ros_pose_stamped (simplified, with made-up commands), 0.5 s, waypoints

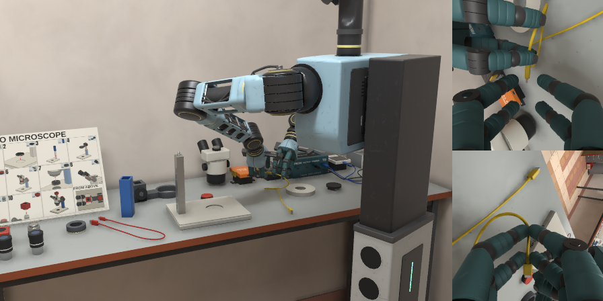R 416 -156 98, -21 70 -68, -31 61 73, 0, tips 19 -6 132, 19 8 133, -19 9 131, -19 -9 131. L 465 -113 113, 36 -61 -70, -30 64 -71, 20, tips 19 18 131, 19 -18 131, -19 -18 131, -19 18 131. Base. Camera -658 1071 607, 72 -65 -25, -67 -74 -1
right_pose: {position: {x: 0.4164, y: -0.1556, z: 0.0983}, orientation: {x: 0.187, y: -0.898, z: -0.397, w: 0.033}}
right_gripper: {position: 0.0000}
right_thumb: {thumb_x: 0.0186, thumb_y: -0.0055, thumb_z: 0.1320}
right_index: {index_x: 0.0186, index_y: 0.0080, index_z: 0.1325}
right_middle: {middle_x: -0.0186, middle_y: 0.0087, middle_z: 0.1311}
right_ring: {ring_x: -0.0186, ring_y: -0.0088, ring_z: 0.1309}
left_pose: {position: {x: 0.4648, y: -0.1129, z: 0.1132}, orientation: {x: -0.214, y: 0.898, z: -0.367, w: 0.115}}
left_gripper: {position: 0.0200}
left_thumb: {thumb_x: 0.0188, thumb_y: 0.0182, thumb_z: 0.1313}
left_index: {index_x: 0.0186, index_y: -0.0180, index_z: 0.1311}
left_middle: {middle_x: -0.0186, middle_y: -0.0178, middle_z: 0.1313}
left_ring: {ring_x: -0.0186, ring_y: 0.0175, ring_z: 0.1310}
base: {forward: 0.0000, left: 0.0000, turn_left: 0.000}

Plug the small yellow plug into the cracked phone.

right_pose: {position: {x: 0.4266, y: -0.1753, z: 0.0949}, orientation: {x: 0.141, y: -0.928, z: -0.344, w: -0.002}}
right_gripper: {position: 0.0010}
right_thumb: {thumb_x: 0.0185, thumb_y: 0.0018, thumb_z: 0.1286}
right_index: {index_x: 0.0186, index_y: -0.0022, index_z: 0.1280}
right_middle: {middle_x: -0.0186, middle_y: 0.0015, middle_z: 0.1284}
right_ring: {ring_x: -0.0186, ring_y: -0.0017, ring_z: 0.1281}
left_pose: {position: {x: 0.3970, y: -0.0492, z: 0.1463}, orientation: {x: -0.232, y: 0.942, z: -0.194, w: 0.146}}
left_gripper: {position: 0.0196}
left_thumb: {thumb_x: 0.0187, thumb_y: 0.0181, thumb_z: 0.1314}
left_middle: {middle_x: -0.0186, middle_y: -0.0173, middle_z: 0.1314}
left_ring: {ring_x: -0.0186, ring_y: 0.0177, ring_z: 0.1309}
base: {forward: 0.0000, left: -0.0002, turn_left: 0.000}
